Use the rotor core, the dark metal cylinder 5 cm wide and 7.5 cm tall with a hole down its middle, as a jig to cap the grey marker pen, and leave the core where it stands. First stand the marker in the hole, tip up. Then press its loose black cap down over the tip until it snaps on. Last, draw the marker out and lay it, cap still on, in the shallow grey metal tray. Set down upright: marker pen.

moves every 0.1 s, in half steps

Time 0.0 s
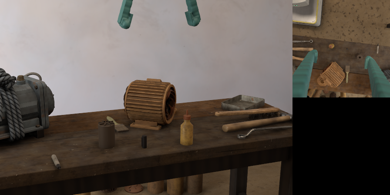C515 R515529552500600500405500469190e635434506

R500500500500500500460
R496502498505500501460
R492508495513498506460
R479522485522498510500
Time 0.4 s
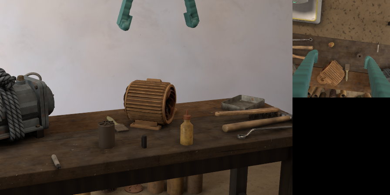C515 R514531552498600506405500468184e636433504

R458542474529498513460
R441558461532498514460
R434566456531498512460
R432568453526498512460
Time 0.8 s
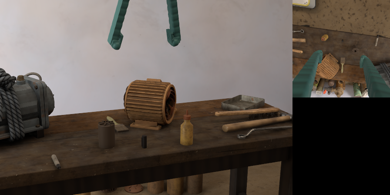C515 R502543544491596527406500467149e638431492

R430570454521498511460
R433570454518498510460
R431572455518496510460
R433572454518496510460
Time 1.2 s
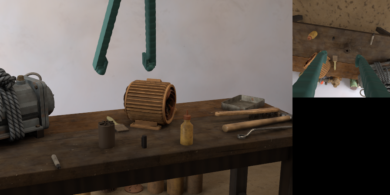C515 R489556536486591539406500466117e630434484

R433570454518498510460
R433572454517498509460
R433570454517498509460
R434572456517498509460
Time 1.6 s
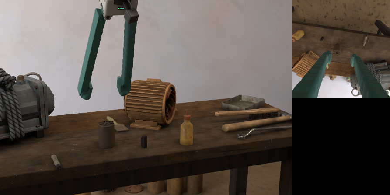C515 R475571526481584550406500465081e617441476

R434572456518496510460
R435572455520496509460
R435572455520496509467
R434574456521498511500
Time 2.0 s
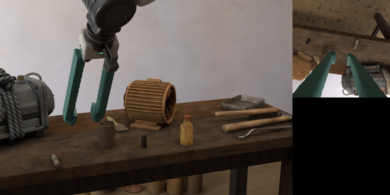C515 R459588516476574562407500464041e602451465

R435572458522498513500
R437574458526496512500
R442574462529496513500
R455562469529496513500
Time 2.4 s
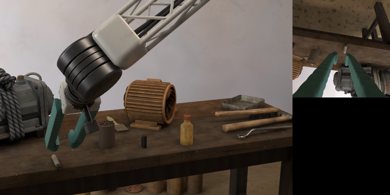C515 R447604508470560575407500463030e585467453

R473542482525496511500
R489520493517496509500
hold
R501498502
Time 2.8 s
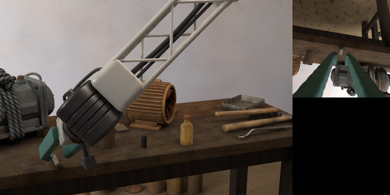C515 R444608506466550580408500461030e578476446

R501498502500500500500
hold
hold
hold
hold
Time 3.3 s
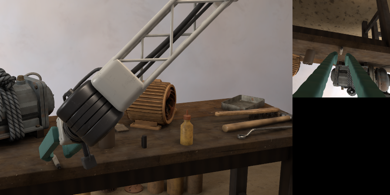C515 R444608506466550580408500461030e578476446

hold
R503498501
hold
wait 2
R499514505
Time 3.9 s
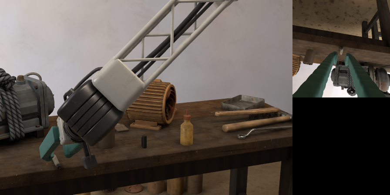C515 R444608506466550580408500461030e578476446

R499528510
R500536512
R500532507
R500526504
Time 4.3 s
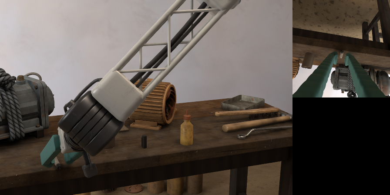C515 R444613508466550580408500461030e576479446

R501518502
R500510500
R500506500
R500502500
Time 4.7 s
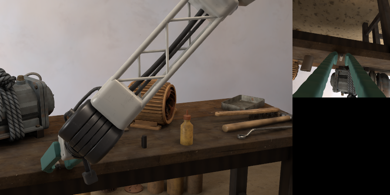C515 R444617508466550580408500461030e574480446

R500500500500500500470
hold
hold
hold
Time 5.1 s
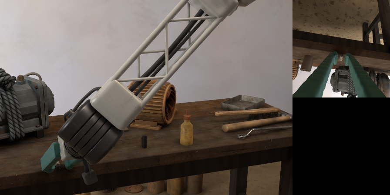C515 R444617508467550580408500461030e574481446

hold
hold
hold
hold
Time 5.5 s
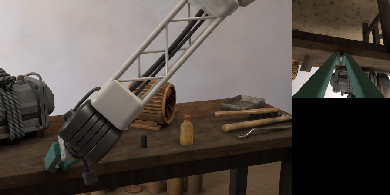C515 R444618508466550580408500461009e574481446

hold
hold
hold
hold
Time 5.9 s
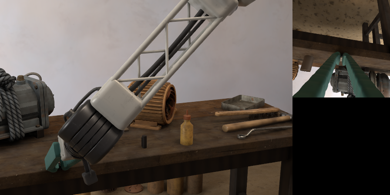C515 R444618508466550580408500461007e574481446

R503484505492500498500
R508470509484502496500
R512458516471504494500
R516456523464506491500
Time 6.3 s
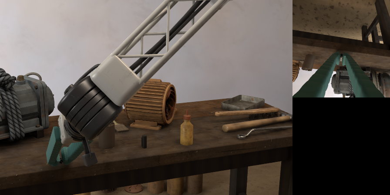C515 R445614509468556577407499462007e579474451

R520454533459508490500
R522450536459508490500
R526446543459506490500
R531446547462506491500
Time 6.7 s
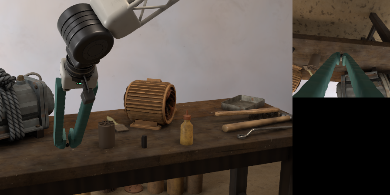C515 R450603517477579557405495469007e589462467

R533446550462506491500
R535446554462506491500
R536448555461508489500
R537448557461508489500
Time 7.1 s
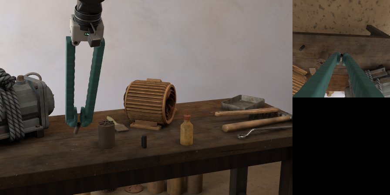C515 R457591528484593534404493475007e596455485

R535454558461508489500
R537454557463506489500
R533460555463506489500
R534464552463508489500
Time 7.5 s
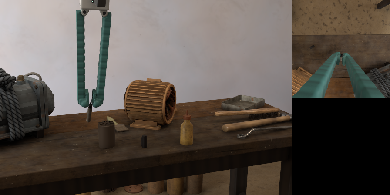C515 R464581540492599508402493481007e597457503

R533470550461508489500
R530474545461506489500
R527484540461506489500
R523490535461506489500
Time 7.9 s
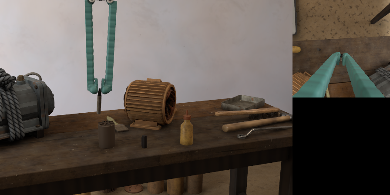C515 R470575549497598481401495487007e592466523

R522500529461508489500
R515508521462508488500
R510514513466506490500
R506518506473504490500
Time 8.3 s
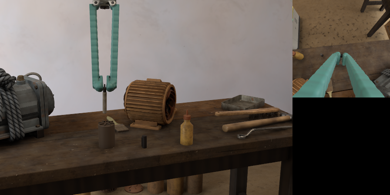C515 R473576554502590457400499493007e586481540

R504512500482502494500
hold
R502500499
hold
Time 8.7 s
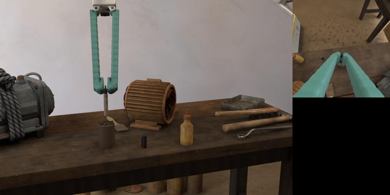C515 R473577554503586450400500494007e583487545

hold
hold
hold
R501502497
hold
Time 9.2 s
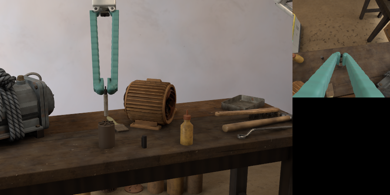C515 R473578554504586450400501494007e583487545

hold
hold
R500500500
R500504500
R500508500
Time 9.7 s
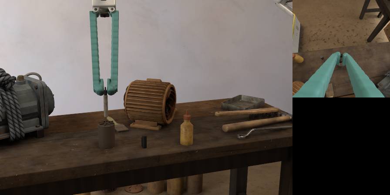C515 R473578554504586450400501494007e583487545

R500508500
R500508500
R500508500
R500508500
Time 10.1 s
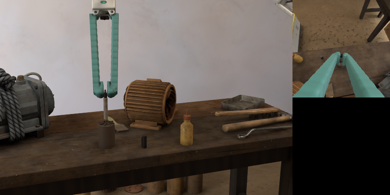C515 R473580554504586450400501494007e583487545

R501508502502500499500
R503510501
R502510499
R500508500
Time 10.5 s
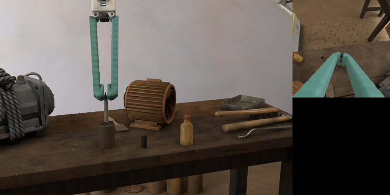C515 R473582554504587450400501494007e582487545

R500508500
R500506500
R500506500
R500504500
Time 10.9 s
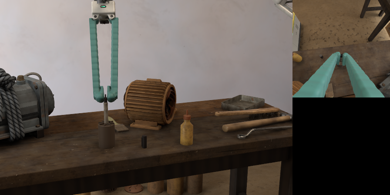C515 R473584554504587450400501494007e582487545

R500506500
R501504502
R503504501
hold
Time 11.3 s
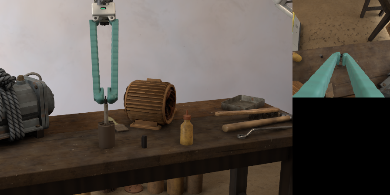C515 R473585554504587450400501494007e582488545

hold
R500498500
hold
R500506500
R500518500
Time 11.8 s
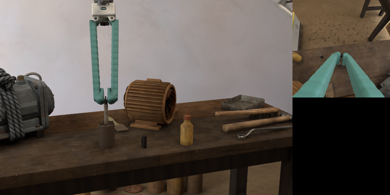C515 R473586554504587450400501494007e582487545

R500536500
R500556500
R500560500
R501542502
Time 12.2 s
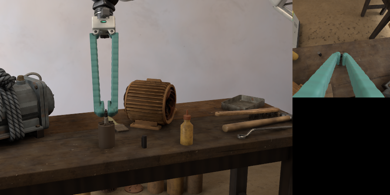C515 R473596554504586450400501494007e581489546

R501522502
R502510499
R502506499500500500523
hold
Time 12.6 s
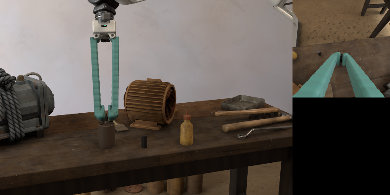C515 R473599554504586450400501494007e581489546

hold
hold
hold
hold
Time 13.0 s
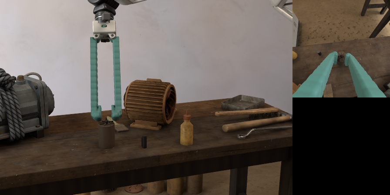C515 R473599554504586450400501494030e581489546

hold
hold
hold
hold
hold
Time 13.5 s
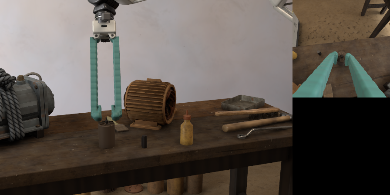C515 R473599554504586450400501494030e581489546

hold
R500498500
hold
hold
hold
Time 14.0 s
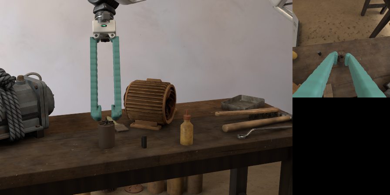C515 R473599554504586450400501494030e581489546

R503476501500504500500
R512456500498506501500
R541456498497512502500
R572482496497518502500
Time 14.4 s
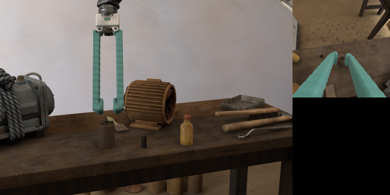C515 R477593553502586449400501498030e586483545

R591506496496518500500
R591528496496516500500
R586548495497514499500
R580548496497514499500
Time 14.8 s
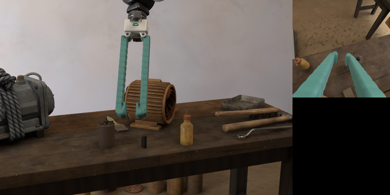C515 R495598552493584446401499511030e604466544

R561548496499514498500
R541542498499512498500
R522524498501508497500
hold
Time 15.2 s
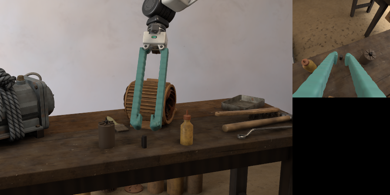C515 R504606552488583445402499520030e611460545

hold
R500500500
hold
R498508497
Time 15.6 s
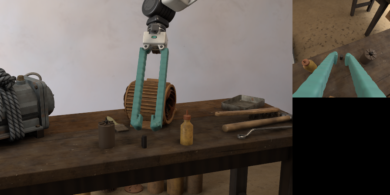C515 R505606552489583445402500521030e611460544

R497522490
R496534486
R498536485
R499530487
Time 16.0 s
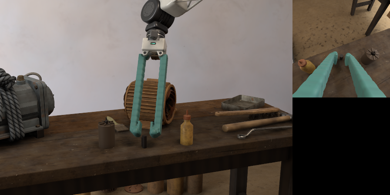C515 R504612549489583445402500520030e609462544

R499520491
R500512496
hold
hold
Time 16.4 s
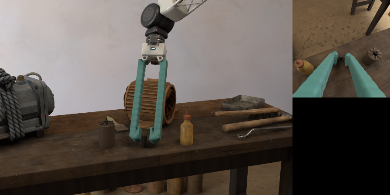C515 R504616548489583445402500520030e608463544

R500498500500500500470
hold
hold
hold
hold
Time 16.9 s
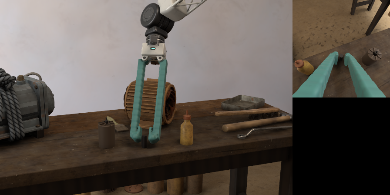C515 R504615548489583445402500520026e608463544

hold
hold
hold
hold
